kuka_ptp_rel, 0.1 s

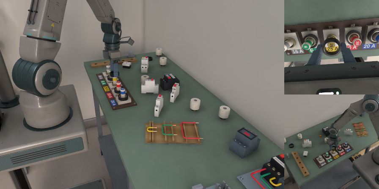R joints -41 23 -1 124 1 33 40, 368 265 889, 0 0 -100, 0 -100 0, 44. Torso joints 501. Base. Camera 136 -729 1378, 30 80 -52, 94 -35 0

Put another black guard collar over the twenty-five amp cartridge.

PTP_REL {A1 0.10, A2 1.69, A3 0.05, A4 0.08, A5 0.04, A6 -1.78, A7 -0.09}
GRIP(34.2)
